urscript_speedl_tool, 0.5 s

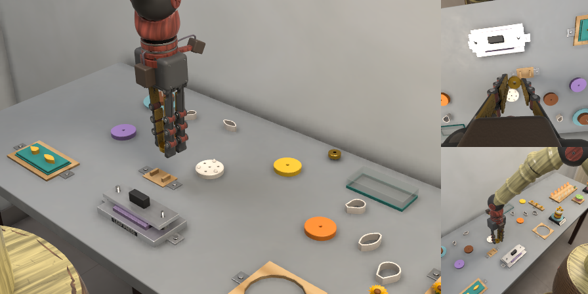R -116 631 1087, 1 100 0, -68 0 73, 31. Base. Camera 737, -1 51 86, 100 3 0

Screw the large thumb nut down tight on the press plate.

speedl(in_tool([0.197, 0.033, 0.036, 0.00, 0.00, -0.52]), a=5)
rq_move(206)
set_base([0.000, 0.000, 0.000])
